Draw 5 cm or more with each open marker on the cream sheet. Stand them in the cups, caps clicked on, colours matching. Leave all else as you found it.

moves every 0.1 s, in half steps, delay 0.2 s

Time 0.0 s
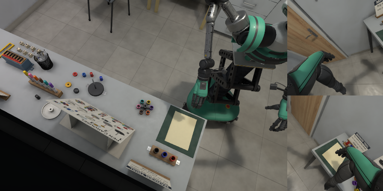C564 R596731362499600499492499400096t515488623i521606624m504606625r487607622l472604602e597629451 L678707324500600499508501600096t515512623i521394624m504394625r487393622l472396602e765673353

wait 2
Li501500500r500511501l500502501
Li502500500m501500500r500542494l502524507
Li502500500m502500500r502563467l506554496
Lr503549448l507560468
Ll505537455
Ll501510466
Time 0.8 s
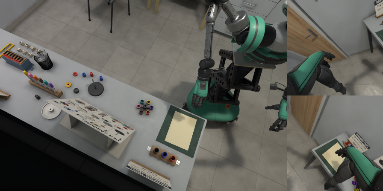C564 R596731362499600499492499400096t515488623i521606624m504606625r487607622l472604602e597629451 L678707324500600499508501600096t515512623i523395624m505394625r488439612l474425609e765673353

Ll500500486
Lr500500495l500499494
hold
Ri501500500r500489501l500498501 Lr500500498
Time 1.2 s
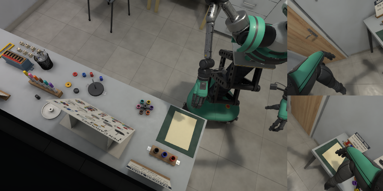C564 R596731362499600499492499400096t515488623i521606624m504606625r487607622l472604602e597629451 L678707324500600499508501600096t515512623i523394624m506394625r490460570l478462563e765673353

Ri502500500m501500500r500458494l502476507 Lr500500499
Ri502500500m502500500r502437467l506446496
Rm502500500r503451448l507440468
Rl505463455
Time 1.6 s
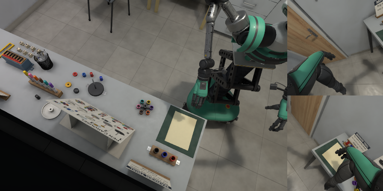C564 R596731362499600499492499400096t515488623i522605624m504606625r487589622l472597606e597629451 L678707324500600499508501600096t515512623i523394624m506394625r490460567l479461560e765673353

Rl501490466
Rl500500486
Ri500498501r500501495l500501494 Li501502501
R499496497500498500500t500506501i500491501m500494500 L503498499503498503500t500494501i500509501m500506500
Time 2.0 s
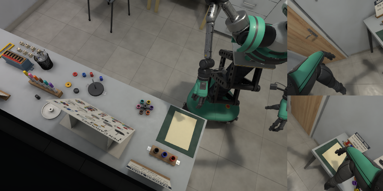C564 R596731362499600499492499400096t515488623i523606624m506606625r490540571l479538566e597629451 L678707324500600499508501600096t515512623i523394624m506394625r490460566l479461560e765673353

R496492494498496499500t500511501i500486501m500488500e499502502 L507498498508494507500t500489501i500514501m500512500
R492486488496494499500t500512501i501488500m500488500r500500499e490518515 L514496497517488517500t500488501i500512500m500512500
R489480483496490499500t500513500i501490500m500488500e478542530 L523494496527482525500t500487500i500510500m500512500
R485474477494486498500t500512500i500489500m500488500e471556536 L528490494533476532500t500488500i500511500m500512500
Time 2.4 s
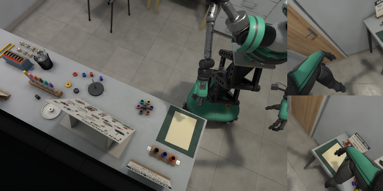C564 R596730361499600499493499400089t515494624i523596626m506600625r490541566l479539560e597628451 L678707324497600502507498600089t515506624i523404626m506400625r490460566l479461560e766674353

R484470475495482496500t500513500i500489500m500488500e471562532 L531492492536474535500t500487500i500511500m500512500
R482468474495482496500t500512500i500489500m500488500e474558524 L531492492538474536500t500488500i500511500m500512500
R484470475494482498500t500511500i500489500m500488500 L531494492538474536500t500489500i500511500m500512500
R484468475493484497500t500510500i500494500m500493500 L530492494537474538500t500490500i500505500m500507500
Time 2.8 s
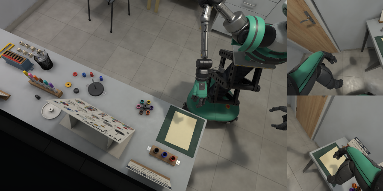C564 R593725357501600496502496400058t515510624i524581626m506584625r490540566l479539560e592638457 L682705324475595520494478597058t515490624i523419626m506416625r490460566l479461560e774679354

R484470475493484497500t500502500i500496500m500495500 L532494495537474538500t500498500i500504500m500505500
R487470474494484498500t500503500m500497500 L531496497538474536500t500497500m500503500
R495472474496484499500i500497500 L531496497538474536500i500503500
R505472476500486500500t500507499i499496499m500497499r500500497l501501498 L531498497536474535500t500493499i500504499m500503499r500500498l500500498
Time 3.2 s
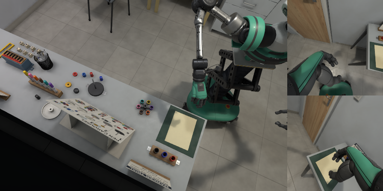C564 R590720352504600492512492401037t515521624i524572626m506573625r490540566l479539560e587648459 L687704323450580535487454588037t515479624i523428626m506427625r490460566l479461560e784687357

R516472476501486503500t500501500i500499500m500499500r500499500l501500500 L531498497535474537500t500499500i500501500m500501500r500499500l501500500
R526474478503486503500i500502500r500500501 L535506498535474537500i500499500
R529476479505486504500l500500501 L542518501533472538500r500500501l500500501
R529476479505488504500i500501500 L549530501530468539500e570544565
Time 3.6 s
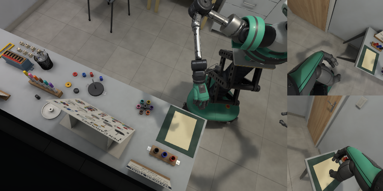C564 R590713346505599491523490403029t515525624i523568625m506570625r490540565l479539559e585653456 L693702323424550541488427568029t515475624i523432625m506430625r490460565l479461559e793695363

R529476479505488504500 L555538502526466540500
R532476478505488504500 L557542502523466541500
R532476478505486504500 L556546504523466541500
R532476478503486503500 L554546503524466539500
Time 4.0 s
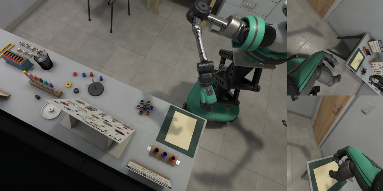C564 R596708342503600495532494406032t515523624i524570625m506570625r490540566l479539560e582657450 L701706322406518529498413549032t515477624i523430625m506430625r490460566l479461560e806704376

R529478479503488503500 L551542502524468537500
R523482483503490503500 L542534503520474531500
R515486489504494501500 L529526502513482522500
R507490494502496501500 L516514502506490513500
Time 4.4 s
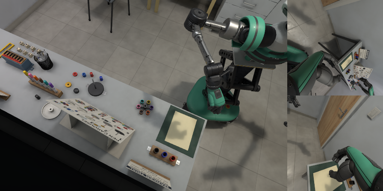C564 R602704338501600498541498409032t515523624i524570625m506570625r490540566l479539560e580664442 L712714322401488507513407535032t515477624i523430625m506430625r490460566l479461560e817710393

R503496497
hold
L500500500500500500500
hold
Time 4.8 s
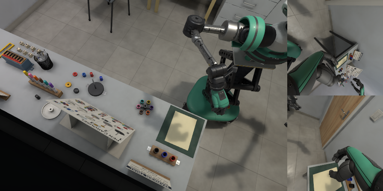C564 R604702336500600500544500410032t515523624i524570625m506570625r490540566l479539560e579669438 L717717322403477497521407531032t515477624i523430625m506430625r490460566l479461560e820711400

hold
B500497499
B501493498
B502487497
B503482495
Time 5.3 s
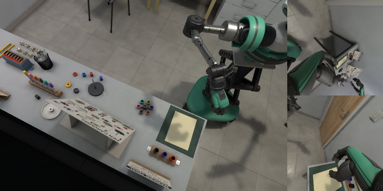C564 R604702336500600500544500410032t515523624i524570625m506570625r490540566l479539560e579669438 L716717322403477497521407531032t515477624i523430625m506430625r490460566l479461560e820711400

B503477493
B504472492
B505467491
B506463490
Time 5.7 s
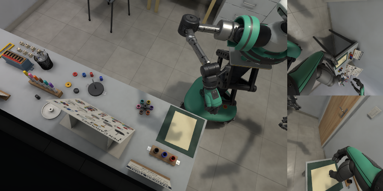C564 R596702337500600500543500410032t515523624i524570625m506570625r490540566l479539560e572669439 L708717321403477498521407530032t515477624i523430625m506430625r490460566l479461560e812711398

B506459489
B506454488
B506449486
B507446485
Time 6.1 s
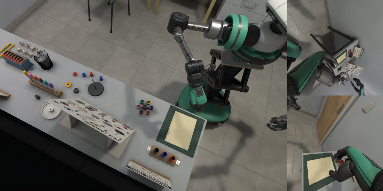C564 R576702340500600500540500408032t515523624i524570625m506570625r490540566l479539560e557669442 L687717320403477501522407530032t515477624i523430625m506430625r490460566l479461560e796711394

B508443484
B508439483
B508436482
B509434482
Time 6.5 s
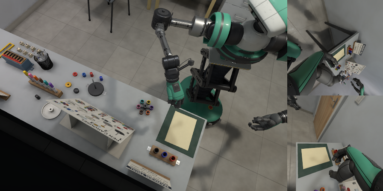C564 R549702345500600500536500407032t515523624i524570625m506570625r490540566l479539560e535669448 L659717321403477505524407529032t515477624i523430625m506430625r490460566l479461560e773711390

L497498503 B510432482
B510429481
B509428480
B509427480
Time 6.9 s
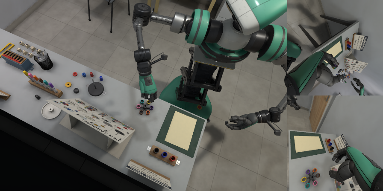C564 R521702351500600500532500405032t515523624i524570625m506570625r490540566l479539560e509669455 L630717322403477510525407528032t515477624i523430625m506430625r490460566l479461560e743711385

B509426480
B510425479
B510425479
B510425479
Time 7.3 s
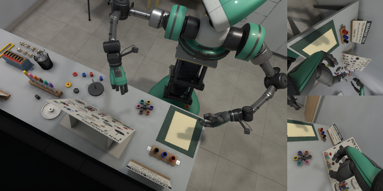C564 R482702362500600500526500403032t515523624i524570625m506570625r490540566l479539560e480669465 L589717326404477516527407526032t515477624i523430625m506430625r490460566l479461560e710711382

B510425480
B510426480
B509428481
B509430481
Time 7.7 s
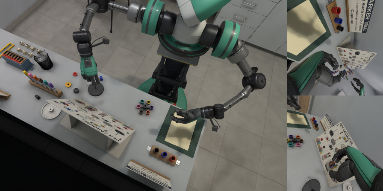C564 R451702373500600500521500402032t515523624i524570625m506570625r490540566l479539560e451669478 L556717331405477521528407525032t515477624i523430625m506430625r490460566l479461560e675711381

B509432481
B509434481
B508437482
B508440484
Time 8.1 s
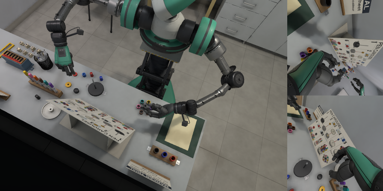C564 R414702387500600500515500401032t515523624i524570625m506570625r490540566l479539560e424669491 L517717340406477527529407523032t515477624i523430625m506430625r490460566l479461560e643711382

B508443485
B508446485
B507450486
B506455488
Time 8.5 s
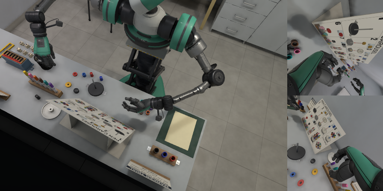C564 R391702399500600500511500401032t515523624i524570625m506570625r490540566l479539560e402669503 L491717347408477530530407522032t515477624i523430625m506430625r490460566l479461560e615711384

B505459489
B505463490
B505468491
B504473492
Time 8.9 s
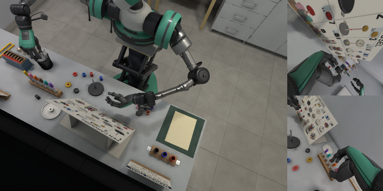C564 R368702410500600500507500400032t515523624i524570625m506570625r490540566l479539560e385669513 L466717354409477534531407521032t515477624i523430625m506430625r490460566l479461560e594711387

B503478494
B502483495
B502488497
B501493498
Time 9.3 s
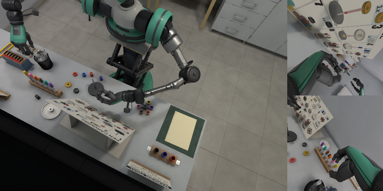C564 R357702417500600500505500400032t515523624i524570625m506570625r490540566l479539560e375669520 L454717359410477536531407520032t515477624i523430625m506430625r490460566l479461560e581711388

hold
hold
hold
hold
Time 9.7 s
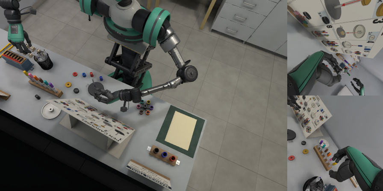C564 R354702418500600500504500400032t515523624i524570625m506570625r490540566l479539560e372669522 L451717360410477536531407520032t515477624i523430625m506430625r490460566l479461560e577711389

hold
R501508515499496502500
R503516531497490503500
R508528559495482507500
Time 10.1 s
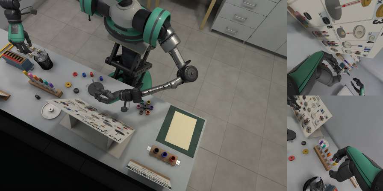C564 R354702418500600500504500400032t515523624i524570625m506570625r490540566l479539560e372669522 L451717360410477536532407520032t515477624i523430625m506430625r490460566l479461560e577711389

R511538579492476510500
R510548592491474512500
R508554586492474510500
R505560566495478507500
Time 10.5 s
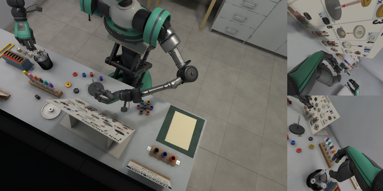C564 R356709431494600496518497402032t515523624i524570625m506570625r490540566l479539560e380657531 L451717360410477536532407520032t515477624i523430625m506430625r490460566l479461560e577711389

R502560541496484505500
R499550519
R498534506
R500518500
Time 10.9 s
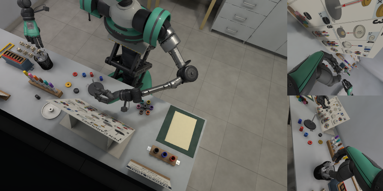C564 R356719442491599491530494405032t515523624i524570625m506570625r490540566l479539560e388654540 L451717360410477536532407520032t515477624i523430625m506430625r490460566l479461560e577711389

R500506500
hold
hold
R498508499
R499520497499500502500
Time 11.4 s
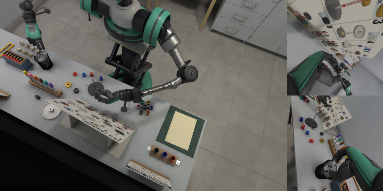C564 R356724443490599491531494405032t515523624i524570625m506570625r490540566l479539560e388655540 L451717360410477536532407520032t515477624i523430625m506430625r490460566l479461560e577711389

R499536497
R500546496499500504500t500503500i500497500m500497500
R497550497t500509500i500491500m500491500
R495546496t500503500i500499500m500499500
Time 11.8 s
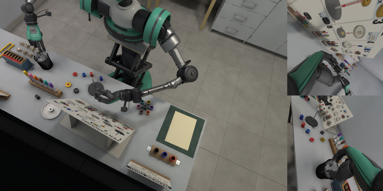C564 R356729442489599490531494405032t515523624i524570625m506570625r490540566l479539560e387656539 L451717360410477536532407520032t515477624i523430625m506430625r490460566l479461560e577711389

R497536497t500507499i500497499m500497499r500500498l500500498
R499524497t500503500i500495500m500496500r499500500l500499500
R498512499t500504500i500496500m500495500l500500501
Rt500503500i500496500m500496500r500500501l500500501
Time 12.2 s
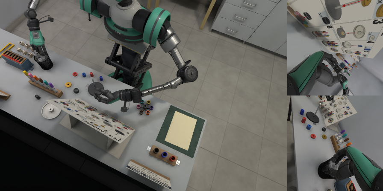C564 R355738442488599490531494405019t515531624i524565625m506565625r490540565l479539559e384658537 L451717360410477536531407520032t515477624i523430625m506430625r490460566l479461560e577711389

R500500500t500503499
Rt500507498i499497499m500497499r500500497l501500497
Rr500500497
Ri499497499r500500497
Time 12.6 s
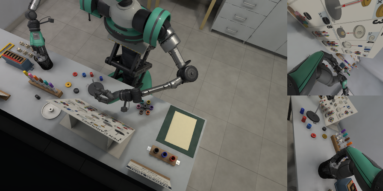C564 R355739441488599490531494405013t515533624i524561625m506561625r490540566l478539560e384659537 L451717360410477536532407520032t515477624i523430625m506430625r490460566l479461560e577711389

Ri500497499r500500497l501500497
R500494500t501509498i500495499m500495498
R499486502t501511496i499494498m500494497r500500497l500500498
R501470503r500500497l500500498
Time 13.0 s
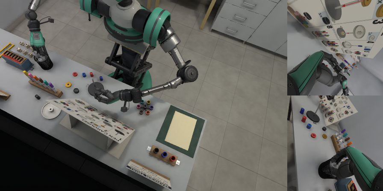C564 R355739441488599490531494405012t515534624i523560625m506561625r490540562l479539556e384659537 L451717360410477536532407520032t515477624i523430625m506430625r490460566l479461560e577711389

R503448503t501511496i499494498m500494497l500501498
R506426502t501511497m500494498r500501497l500501498
R507406505l500501498
R506402502501502498500
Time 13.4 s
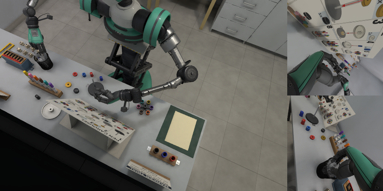C564 R355731442488599490531494405010t515534623i524560625m506560625r490540559l479540553e385657538 L451717360410477536532407520032t515477624i523430625m506430625r490460566l479461560e577711389

R504408495502504494500
R504430478506510485500r500501499l500501499
R502458456509520476500
R500486438513528466500
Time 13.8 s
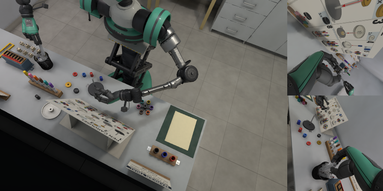C564 R356712442490599491529494404010t515534624i524560625m507560625r490541557l478540552e390654541 L451717360410477536532407520032t515477624i523430625m506430625r490460566l479461560e577711389

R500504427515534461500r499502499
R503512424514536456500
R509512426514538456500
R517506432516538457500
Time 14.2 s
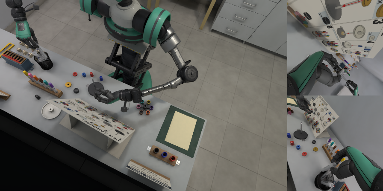C564 R358710429514599500508499400010t515534624i524560625m507560625r490543556l478541551e380658532 L451717360410477536531407520032t515477624i523430625m506430625r490460566l479461560e577711389

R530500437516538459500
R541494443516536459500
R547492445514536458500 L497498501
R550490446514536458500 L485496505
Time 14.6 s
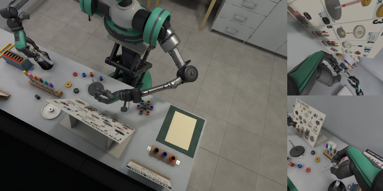C564 R363711416543590503484511402010t515534624i524560625m507560625r490543556l478541551e371673519 L451717360410477536531407520032t515477624i523430625m506430625r490460566l479461560e577711389

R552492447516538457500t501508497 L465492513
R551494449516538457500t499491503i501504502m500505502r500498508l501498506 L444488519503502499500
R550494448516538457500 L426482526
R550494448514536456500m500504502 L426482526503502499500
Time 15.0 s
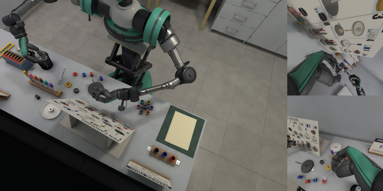C564 R373709406565576498467526409000t516544621i523555623m506554623r490543556l478541551e368683510 L448716361410477536532407520032t515477624i523430625m506430625r490460566l479461560e575712388

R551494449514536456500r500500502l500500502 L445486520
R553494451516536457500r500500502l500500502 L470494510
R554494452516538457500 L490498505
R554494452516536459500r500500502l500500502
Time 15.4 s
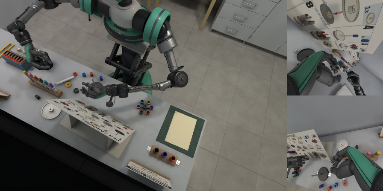C564 R384707395583553486457547423009t515535624i524559625m506560625r490541563l479539557e367689503 L434713365410477538531407518032t515477624i523430625m506430625r490460566l479461560e564715383

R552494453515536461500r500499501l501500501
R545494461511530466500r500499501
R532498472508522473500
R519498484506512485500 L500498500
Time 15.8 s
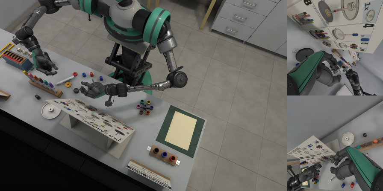C564 R395705384590530468456567440010t515534624i524559625m506560625r490541566l478539559e367693498 L433713366410477537531407518032t515477624i523430625m506430625r490460566l479461560e563716383

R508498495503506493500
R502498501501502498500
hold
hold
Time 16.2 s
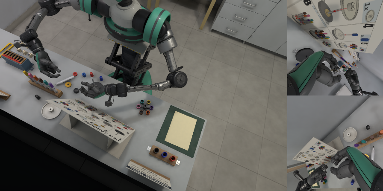C564 R399704380589520460460575448010t515534624i524559625m506560625r490540566l479539559e368695496 L433713366410477537531407518032t515477624i523430625m506430625r490460566l479461560e563716383

R497504503495496507500t500497500i500503500m500503500
R493510506492490514500t500492500i500509500m500508500
R491516512487480523500t500490500i500511500m500510500
R487522517482472530500t500492500
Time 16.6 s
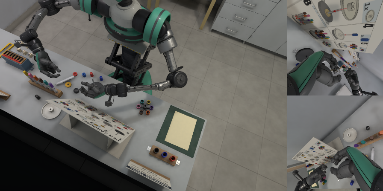C564 R399705381589522461458573446013t515533624i524561625m506561625r490540566l479539559e368695496 L433713366410477537531407518032t515477624i523430625m506430625r490460566l479461560e563716383

R486526520478466536500
R486528520476464540500
R488528521476464540500
R487530523476464540500
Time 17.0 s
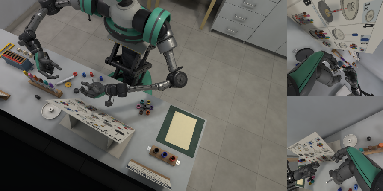C564 R396710384589538475457556429031t515524624i524570625m506570625r490540566l479539559e368695498 L433713366410477537531407518032t515477624i523430625m506430625r490460566l479461560e563716383

R487530523474464539500
R487530523474464539500
R489530524476464540500
R489530524476464540500
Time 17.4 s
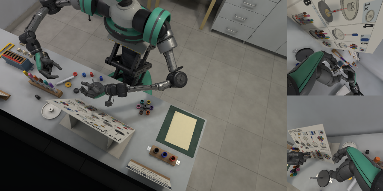C564 R393717389580559488465531412032t515523624i524570625m506570625r490540566l479539559e368696500 L433713366410477537531407518032t515477624i523430625m506430625r490460566l479461560e563716383

R488532521476464540500
R484538520477462538500
R482544519479460539500
R478548517480460537500
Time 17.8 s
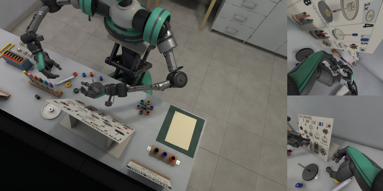C564 R391723394565576495480510402032t515523624i524570625m506570625r490540566l479539559e369695504 L433713366410477537531407518032t515477624i523430625m506430625r490460566l479461560e563716383

R478550517481458538500
R478550517481458538500
R478550517481458540500
R478550517481460538500
